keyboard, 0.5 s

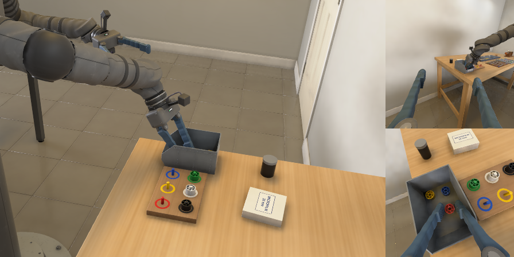R 37 667 947, 52 82 -24, -42 0 -91, 29. L -165 536 1333, 74 7 -67, -68 12 -73, 124. Camera 690, 4 52 85, 100 -8 0

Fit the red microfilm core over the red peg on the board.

R> r2 x15
